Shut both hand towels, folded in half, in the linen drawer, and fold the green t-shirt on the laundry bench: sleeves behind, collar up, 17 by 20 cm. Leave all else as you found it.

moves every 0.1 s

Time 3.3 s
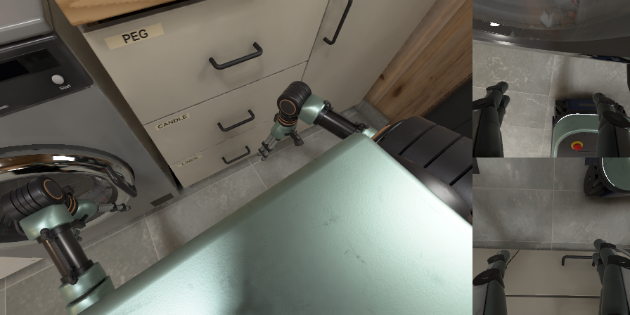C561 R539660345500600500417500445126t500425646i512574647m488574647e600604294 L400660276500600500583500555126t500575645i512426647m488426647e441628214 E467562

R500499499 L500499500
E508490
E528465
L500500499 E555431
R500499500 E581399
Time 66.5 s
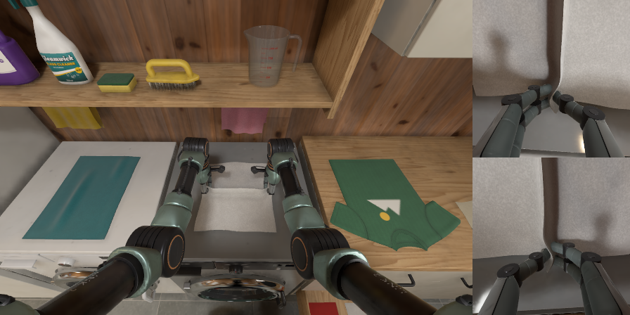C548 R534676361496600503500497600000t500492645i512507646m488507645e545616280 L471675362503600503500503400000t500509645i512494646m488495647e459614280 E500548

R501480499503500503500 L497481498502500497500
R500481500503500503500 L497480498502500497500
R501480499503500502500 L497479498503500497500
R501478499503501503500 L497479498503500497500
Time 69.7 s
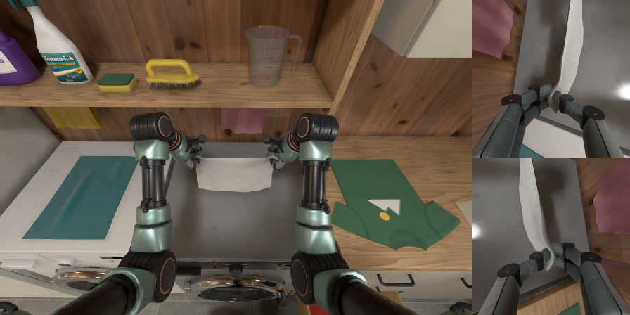C548 R531629361473588540512461592000t500492644i512507646m488507645e545622271 L468629361527588540511539408000t500509645i512493646m488495647e455622271 E500548

hold
hold
hold
hold
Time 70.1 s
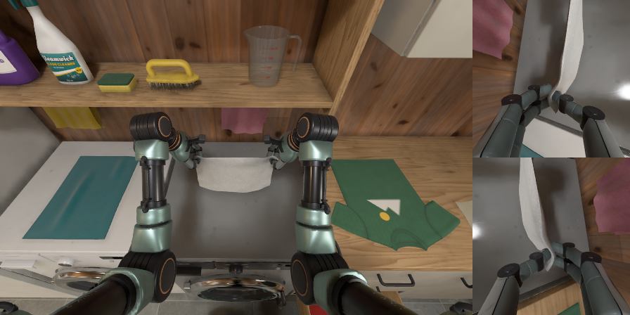C548 R531629361473588540512461592000t500492644i512507646m488507645e545622271 L468629361527588540511539408000t500509645i512493646m488495647e455622271 E500548

hold
hold
hold
hold
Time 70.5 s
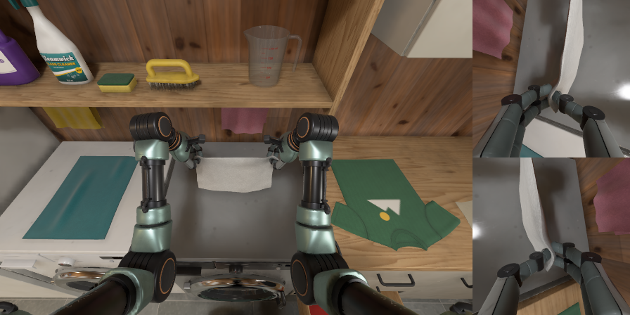C548 R531629361473588540512461592000t500492644i512507646m488507645e545622271 L468629361527588540511539408000t500509645i512493646m488495647e455622271 E500548

hold
hold
hold
B497499500
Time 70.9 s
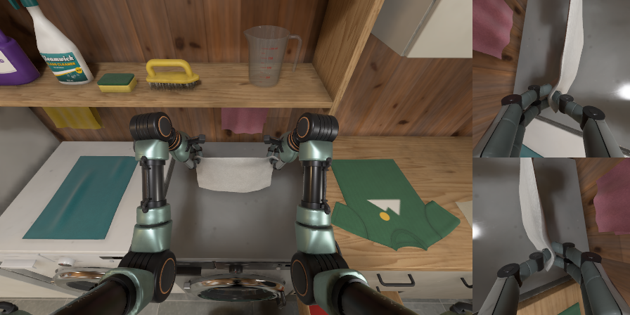C548 R531629361473588540512461592000t500492644i512507646m488507645e545622271 L468629361527588540511539408000t500509645i512493646m488495647e455622271 E500548

B489498500
B478497499
B468495499
B458493499
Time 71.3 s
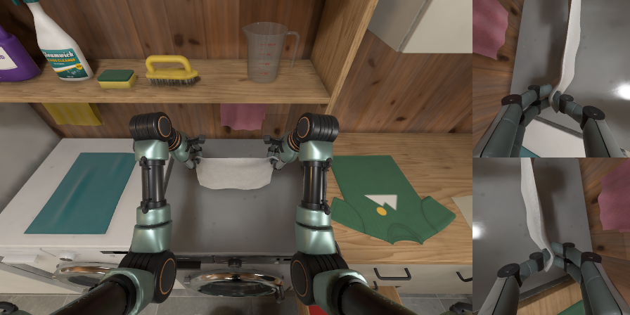C548 R532629360474588540512462592000t500492644i512507646m488507645e545622266 L468630360527588540511538408000t500509645i512493646m488495647e456622267 E500548

B450492499
B443491498
B438490498
B434489498
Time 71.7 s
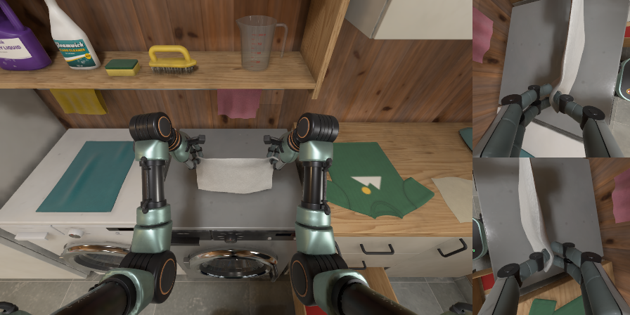C548 R531629360473588540512461592000t500492644i512507646m488507645e545622267 L468629360527588540511539408000t500509645i512493646m488495647e456622267 E500548

B431489498
B430489498
B431489498
B432489498
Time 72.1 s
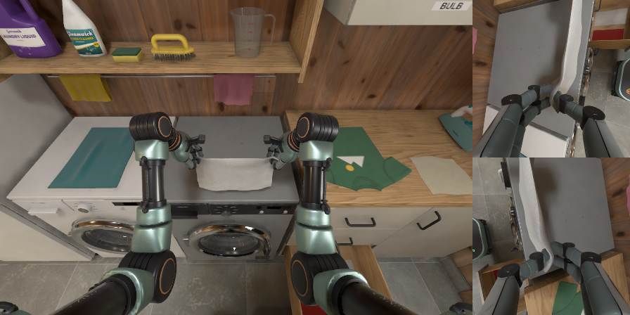C548 R531629361473588540512461592000t500492644i512507646m488507645e545622271 L468629361527588540511539408000t500509645i512493646m488495647e455622272 E500548

B436490498
B441491499
B449492499
B456493499
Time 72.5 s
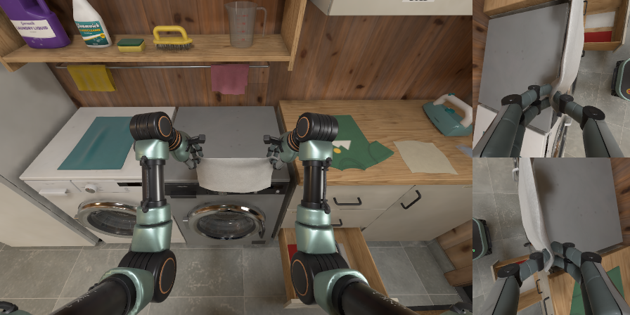C548 R531629361473588540512461592000t500492644i512507646m488507645e545622272 L468629361527588540511539408000t500509645i512493646m488495647e455622272 E500548

B467495499
B476496499
B486497499
B495497500
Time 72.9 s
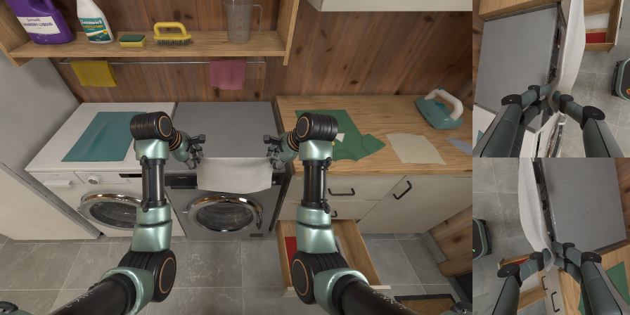C548 R531629362473588540512461591000t500492644i512507646m488507645e545622273 L468629362527588540511539408000t500509645i512493646m488495647e455622273 E500548

B500494500
B500486500
B499477500
B498468500
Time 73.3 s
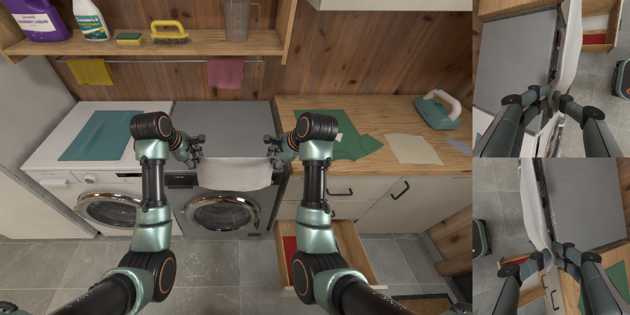C548 R532629361474588540511462592000t500492644i512507646m488507645e547622270 L469630361527588540511538408000t500509645i512493646m488495647e457622270 E500548

B498461500
B497453499
B497446499
B496441499
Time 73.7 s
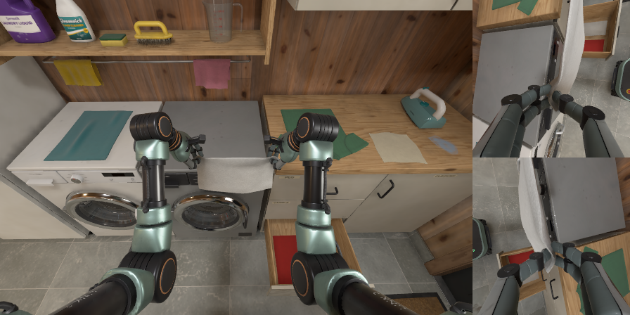C548 R532629361474588540511461592000t500492644i512507646m488507645e546622271 L468629361527588540511539408000t500509645i512493646m488495647e456622271 E500548

B496436500
B496434500
B496429500
B496425499
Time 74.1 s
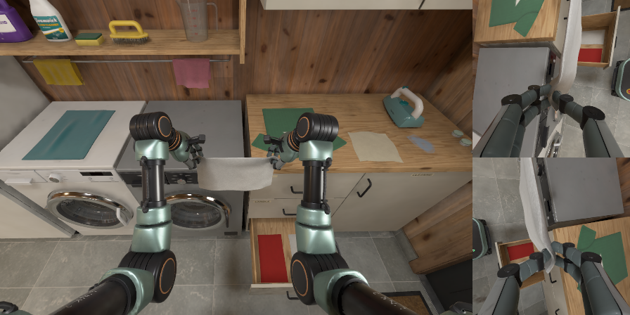C548 R532629361474588540511461592000t500492644i512507646m488507645e546622271 L468629361527588540511539408000t500509645i512493646m488495647e456622271 E500548

B496425499
B496426499
B496425499
B496429499
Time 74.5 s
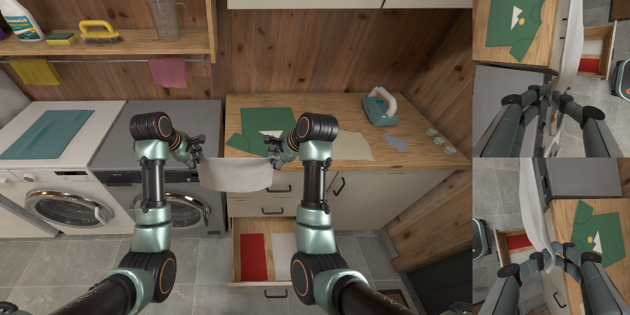C548 R531629361473588540512462592000t500492644i512507646m488507645e548622271 L468629361527588540511539408000t500509645i512493646m488495647e458622271 E500548

B496430500
B496436500
B496439499
B497444499
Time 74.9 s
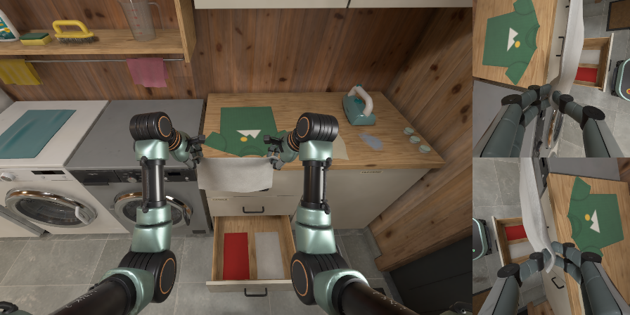C548 R531629361473588540512462592000t500492644i512507646m488507645e547622271 L468629361527588540511539408000t500509645i512493646m488495647e457622271 E500548

B497450500
B498457500
B498464500
B498472500
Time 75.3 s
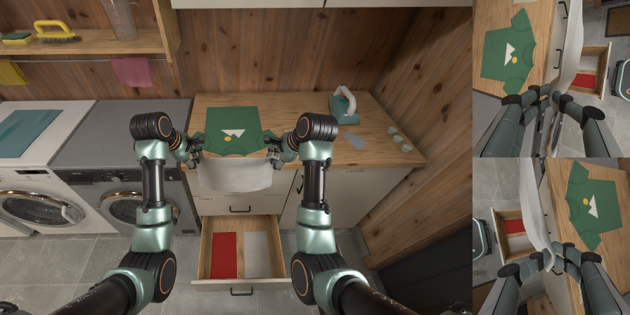C548 R531629361473588540512462592000t500492644i512507646m488507645e544622271 L468629361526588540511539408000t500509645i512493646m488495647e454622271 E500548

B498481500
B499490500
hold
hold
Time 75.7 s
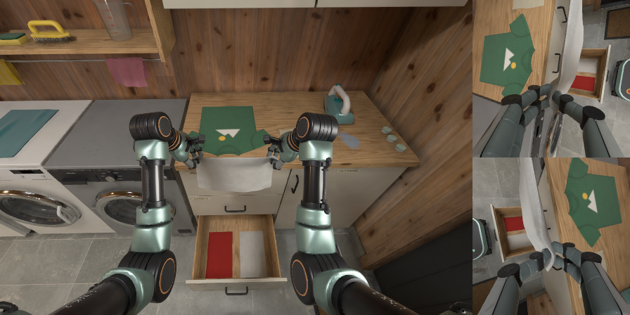C548 R531629361473588540512461592000t500492644i512507646m488507645e544622271 L468629361527588540511539408000t500509645i512493646m488495647e454622271 E500548

hold
hold
hold
hold
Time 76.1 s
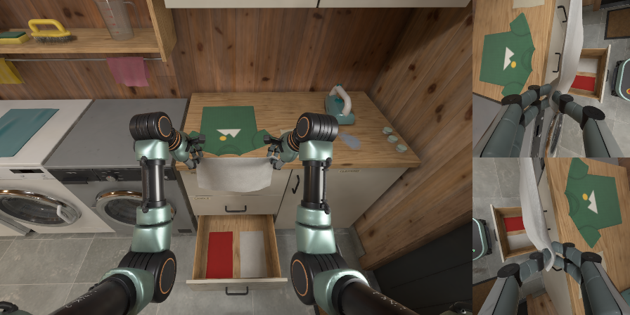C548 R531629361474588540511461592000t500492644i512507646m488507645e545622271 L468629361527588540511539408000t500509645i512493646m488495647e455622271 E500548

hold
hold
hold
R500499499 L500499499
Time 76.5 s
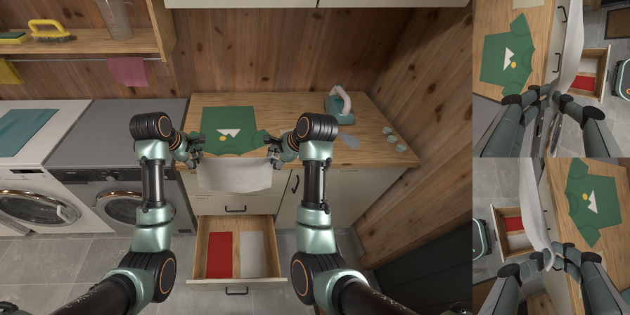C548 R531629361473588540512461592000t500492644i512507646m488507645e545622271 L468629361527588540511539408000t500509645i512493646m488495647e455622271 E500548

hold
hold
hold
hold
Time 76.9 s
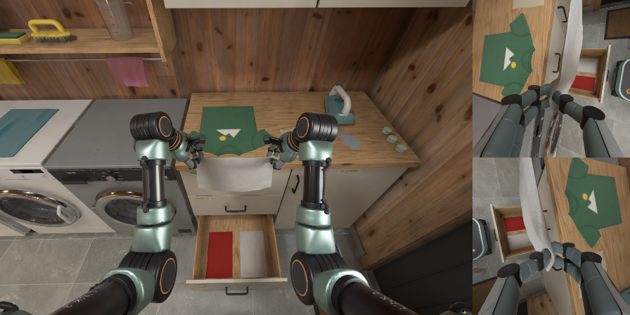C548 R531629361474588540512461592000t500492644i512507646m488507645e545622271 L468629361527588540511539408000t500509645i512493646m488495647e455622271 E500548

hold
R500501499 L499501499
R500505499e501505501 L499505499e498505501
R500509498e501510502 L500509498e499510501
